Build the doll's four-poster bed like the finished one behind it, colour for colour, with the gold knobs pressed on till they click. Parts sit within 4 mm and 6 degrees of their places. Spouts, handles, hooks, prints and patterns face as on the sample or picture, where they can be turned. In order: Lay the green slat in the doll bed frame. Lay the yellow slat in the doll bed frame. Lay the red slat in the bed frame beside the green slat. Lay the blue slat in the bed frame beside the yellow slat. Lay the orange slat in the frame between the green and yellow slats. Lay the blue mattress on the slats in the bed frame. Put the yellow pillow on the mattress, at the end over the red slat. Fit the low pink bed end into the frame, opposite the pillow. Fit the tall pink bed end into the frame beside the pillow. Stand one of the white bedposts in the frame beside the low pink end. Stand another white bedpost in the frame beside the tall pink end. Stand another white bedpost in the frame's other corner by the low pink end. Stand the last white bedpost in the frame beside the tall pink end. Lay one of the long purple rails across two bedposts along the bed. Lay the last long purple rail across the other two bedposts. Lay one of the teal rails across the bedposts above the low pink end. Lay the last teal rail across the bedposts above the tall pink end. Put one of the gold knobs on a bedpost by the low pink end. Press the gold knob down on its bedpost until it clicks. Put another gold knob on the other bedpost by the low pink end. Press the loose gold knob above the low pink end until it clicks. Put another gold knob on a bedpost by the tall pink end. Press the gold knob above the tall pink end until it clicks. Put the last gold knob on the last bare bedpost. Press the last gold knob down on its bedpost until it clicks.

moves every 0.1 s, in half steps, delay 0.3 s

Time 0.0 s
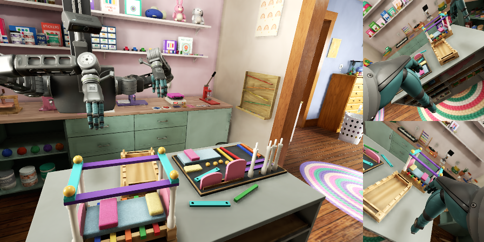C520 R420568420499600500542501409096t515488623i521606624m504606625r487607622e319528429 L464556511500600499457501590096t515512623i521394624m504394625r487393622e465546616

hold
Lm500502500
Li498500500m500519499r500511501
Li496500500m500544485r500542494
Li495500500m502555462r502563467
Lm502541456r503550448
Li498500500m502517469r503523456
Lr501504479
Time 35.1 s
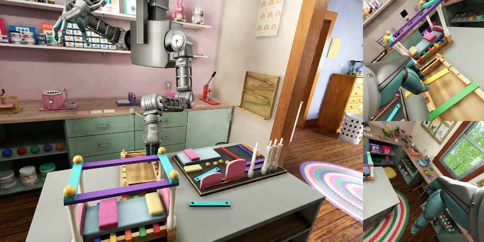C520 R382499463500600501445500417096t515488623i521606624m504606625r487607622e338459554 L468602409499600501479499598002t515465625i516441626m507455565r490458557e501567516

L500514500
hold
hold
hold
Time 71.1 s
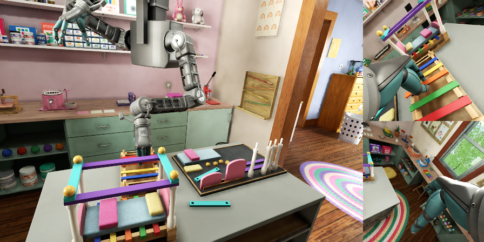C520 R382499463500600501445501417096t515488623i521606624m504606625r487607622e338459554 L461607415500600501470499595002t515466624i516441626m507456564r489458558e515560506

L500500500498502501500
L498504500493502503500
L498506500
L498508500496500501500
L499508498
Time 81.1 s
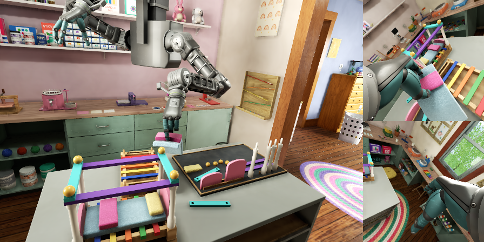C520 R382499463500600501445501417096t515488623i521606624m504606625r487607622e338459554 L486574411500600500508500600022t515479624i515430625m506455563r490457555e545542506

L436498510500472500500
L451504509500480500500
L470516505500488500500
L487532501
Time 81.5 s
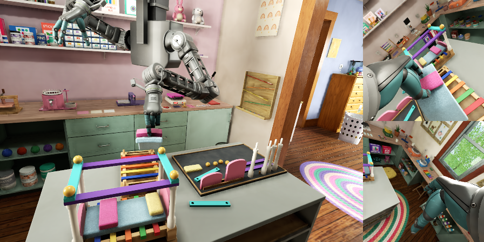C520 R382499463500600501445501417096t515488623i521606624m504606625r487607622e338459554 L468573413500600500481500598022t515479624i515430625m506455563r490457555e529549497

L499552496
L503570488
L507576481
L508570475e497504503
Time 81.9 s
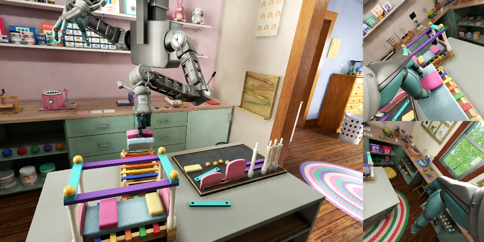C520 R382499463500600501445501417096t515488623i521606624m504606625r487607622e338459554 L460576414500600500471500596022t515479624i515430625m506455563r490457555e521552496

L508556475e496500499
L507536481e494500499
L503520488e496500499
L501510496
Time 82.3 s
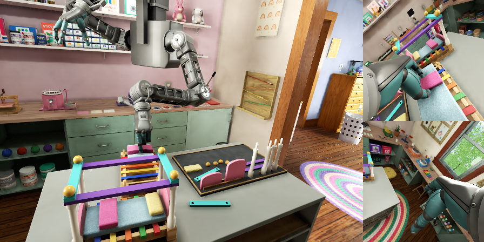C520 R382499463500600501445501417096t515488623i521606624m504606625r487607622e338459554 L461592411500600500471500596022t515479624i515429625m506455563r490457555e520554498

hold
L500500500
L500500500500498500500
hold
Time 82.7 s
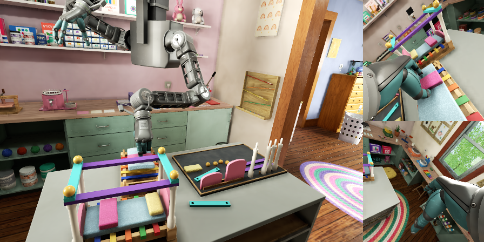C520 R382499463500600501445501417096t515488623i521606624m504606625r487607622e338459554 L462597408500600500471500596022t515479624i515429625m506455563r490457555e519554498

L500500500
hold
hold
L501506496
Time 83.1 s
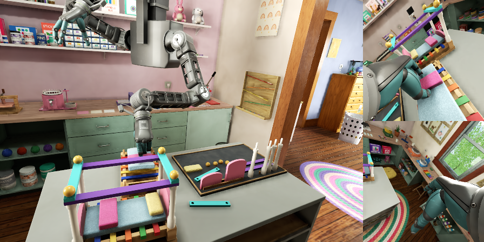C520 R382499463500600501445501417096t515488623i521606624m504606625r487607622e338459554 L462597408500600500470500595022t515479624i515429625m506455563r490457555e519554498

L501514494
L502516492
L502516492
L502514492
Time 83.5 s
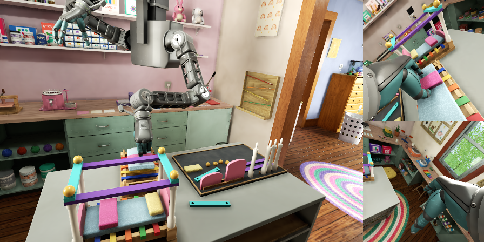C520 R382499463500600501445501417096t515488623i521606624m504606625r487607622e338459554 L463598407500600500470500595022t515479624i515429625m506455563r490457555e519554498

L502510492
L502508492
L502508492
L501508494
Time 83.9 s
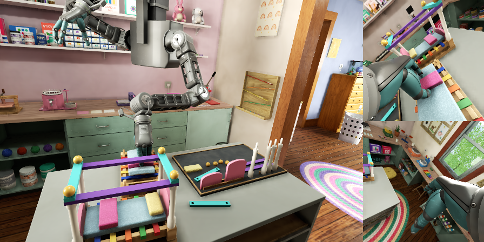C520 R382499463500600501445501417096t515488623i521606624m504606625r487607622e338459554 L463601406500600500470500595022t515479624i515429625m506455563r490457555e518555498

L501506494
L501502496
hold
hold
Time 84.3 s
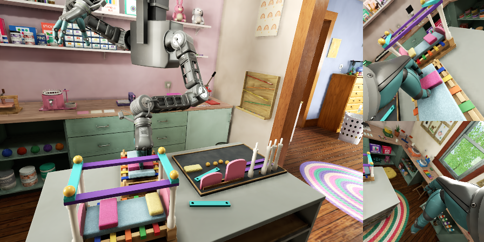C520 R382499463500600501445501417096t515488623i521606624m504606625r487607622e338459554 L463603404500600500470500595022t515479624i515429625m506455563r490457555e517555497

hold
L502502499t501492499i501508499
L503500497t500497500i500503500
Lt500501500i500499500
L500500498t500502500i500496500
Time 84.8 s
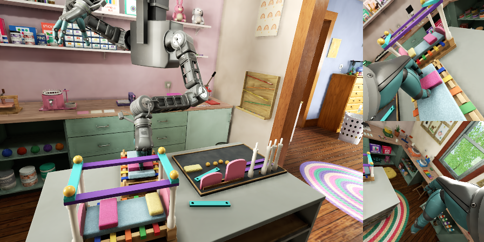C520 R382499463500600501445501417096t515488623i521606624m504606625r487607622e338459554 L463603404500600500470500595022t515479624i515430625m506455563r490457555e517555497

L500500500t500504500i500494500
Lt500508500i500489500m500501505r500502505
L500496500m500502507r500501505
L500482500t500504500i500495500m500502507r500501505
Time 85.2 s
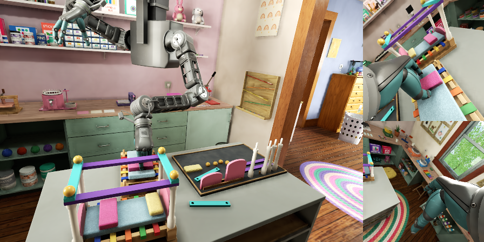C520 R382499463500600501445501417096t515488623i521606624m504606625r487607622e338459554 L464603403500600500470500595025t515482624i515428625m506455563r490457555e517554497

L502466500t500500499i499500500m500500506r500501506
L513462507t500499500i500501500m500500505
L529468517r500501504
L551480528502498500500
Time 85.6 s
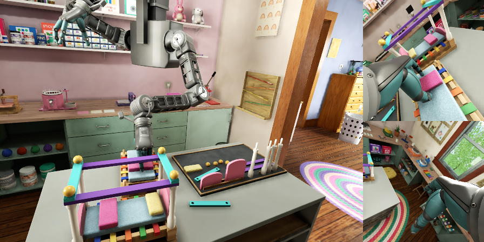C520 R382499463500600501445501417096t515488623i521606624m504606625r487607622e338459554 L464601403500600500470500595037t515489624i515418625m506457569r490459560e517554496

L569490539
L582500546500498500500e580484545
L587508551500496500500e582478554
L589516552
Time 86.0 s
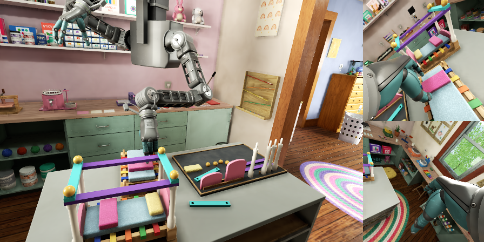C520 R382499463500600501445501417096t515488623i521606624m504606625r487607622e338459554 L470595407500600500470500595035t515488624i515419625m506457574r490460566e524553499

L589522550500496500500
L587528549
L585532549502496500500
L582538546
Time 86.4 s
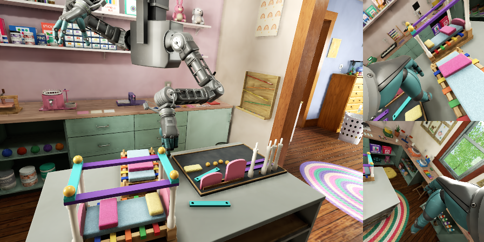C520 R382499463500600501445501417096t515488623i521606624m504606625r487607622e338459554 L488596417499600500468500595035t515488624i515419625m506457574r490460566e541549511

L574544542500498500500
L556546534500498500500e518490545
L536546523e508496527
L519538508e499504512
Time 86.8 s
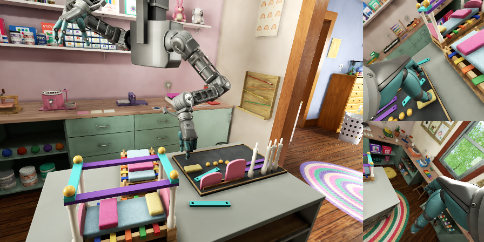C520 R382499463500600501445501417096t515488623i521606624m504606625r487607622e338459554 L507603428499600500465499594035t515488624i515419625m506457574r490460566e552544526

L505528503e493506503
L500514500e494506499
L498506500e499502498
hold
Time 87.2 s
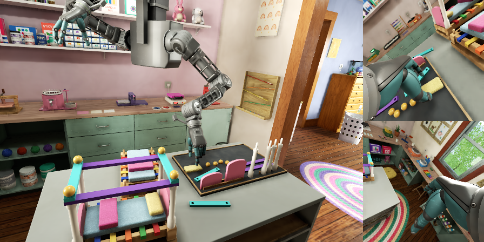C520 R382499463500600501445501417096t515488623i521606624m504606625r487607622e338459554 L516612433499600500465499594035t515488624i515419625m506457574r490460566e554543533

hold
hold
L500510498499498498500
L501520496
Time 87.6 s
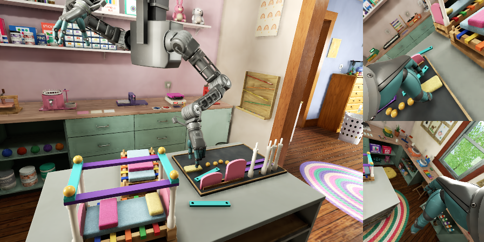C520 R382499463500600501445501417096t515488623i521606624m504606625r487607622e338459554 L516615433499600500464499593035t515488624i515419625m506457574r490460566e554544533

L499526498500498500500
L500526500
L500524500
L500522500
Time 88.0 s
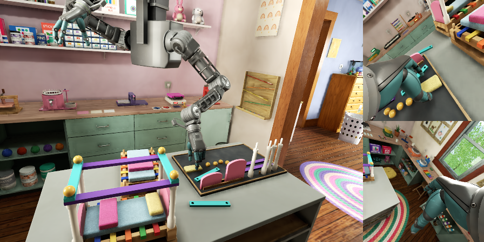C520 R382499463500600501445501417096t515488623i521606624m504606625r487607622e338459554 L516617433500600500464500593035t515488624i515419625m506457574r490460566e553545533

L500514500
hold
hold
Lt500495500i500506500
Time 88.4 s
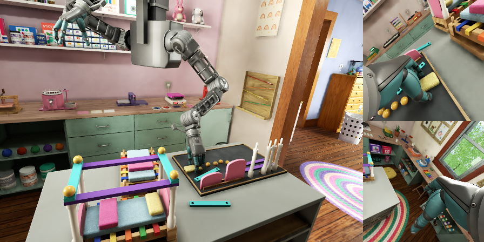C520 R382499463500600501445501417096t515488623i521606624m504606625r487607622e338459554 L516623433500600500463500593035t515488624i515419625m506457574r490460566e551547533

Lt500489500i500512500
Lt500489500
Lt500496500i500504500
Lt501492498i501508498m500500497r500500498
Lt500488497i501512497r500500497
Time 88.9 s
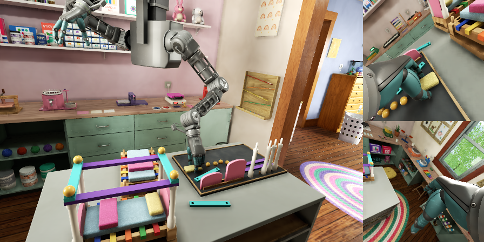C520 R382499463500600501445501417096t515488623i521606624m504606625r487607622e338459554 L516623433500600500463500593024t515481625i515427625m506457574r490460566e550547533

Lt501489498m500500497r500500497
Lm500500497r500500497
Lt501492499i501508499m500500497r500500497
Lm500500497r500500497
